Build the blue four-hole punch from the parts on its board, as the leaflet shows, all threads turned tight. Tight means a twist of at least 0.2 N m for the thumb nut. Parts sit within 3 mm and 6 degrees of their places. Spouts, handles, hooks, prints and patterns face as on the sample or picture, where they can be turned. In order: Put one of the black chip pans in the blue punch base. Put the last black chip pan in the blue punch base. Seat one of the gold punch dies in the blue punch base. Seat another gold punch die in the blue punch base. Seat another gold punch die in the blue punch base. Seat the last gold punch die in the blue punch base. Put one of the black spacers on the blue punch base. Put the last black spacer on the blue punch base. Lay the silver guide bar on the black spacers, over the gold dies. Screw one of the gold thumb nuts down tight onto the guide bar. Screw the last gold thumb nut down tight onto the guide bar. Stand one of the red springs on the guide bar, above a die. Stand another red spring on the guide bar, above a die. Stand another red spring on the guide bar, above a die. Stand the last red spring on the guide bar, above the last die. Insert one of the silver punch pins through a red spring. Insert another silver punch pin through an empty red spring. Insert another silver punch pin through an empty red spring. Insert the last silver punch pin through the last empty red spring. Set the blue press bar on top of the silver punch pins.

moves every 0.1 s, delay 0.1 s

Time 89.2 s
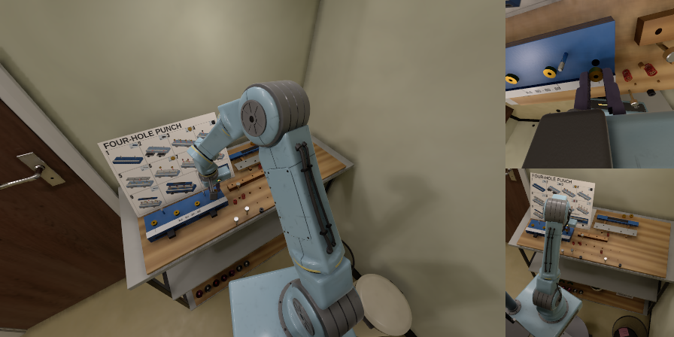C545 R461642360499600499585501552017e508537323 E488545

hold
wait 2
R500505500499500502500
R500509500498500504500
R501510500497501505500
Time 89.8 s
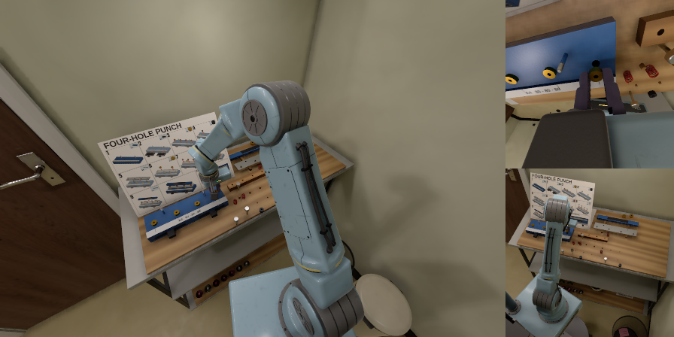C545 R461643360497600498585503552017e508538324 E488545

R501508499498501504500
R500506500499500502500
R500504500
R501502501
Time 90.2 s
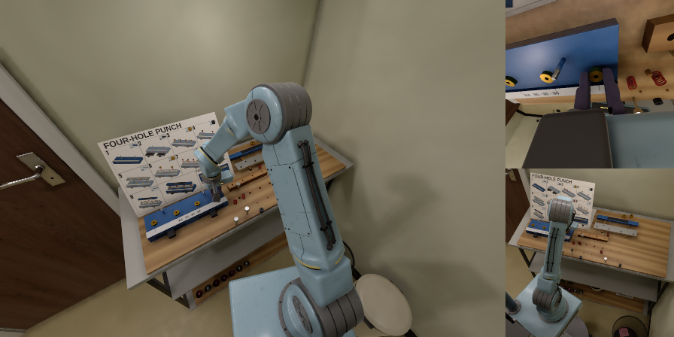C545 R461647360493600496585508551017e510539327 E488545

hold
R501502500502500497500
R500502500503500495500
hold
